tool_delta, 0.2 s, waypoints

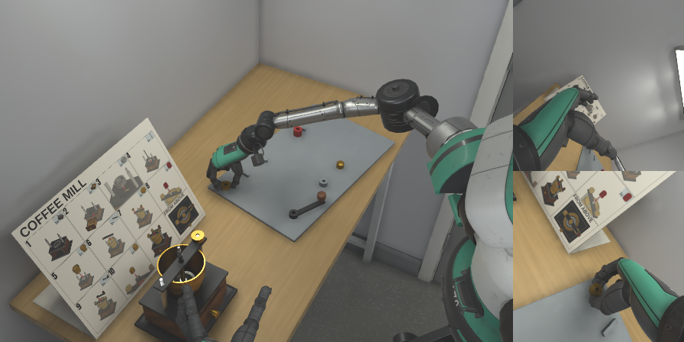R -80 1071 1085, -1 100 1, -100 -1 2, 21, tips 15 29 125, 24 65 126, 7 65 125, -10 40 64, -21 39 57. L -44 700 479, 6 -17 98, 99 -12 -8, 96, tips 15 12 123, 21 -106 124, 4 -106 125, -13 -107 122, -28 -104 102. Base. Camera 1096, 0 69 73, 100 0 0

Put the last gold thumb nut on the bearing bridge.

R500501495500500500485t501513496i499493498m500495498r500500497l501500499 L500499500 B500500500
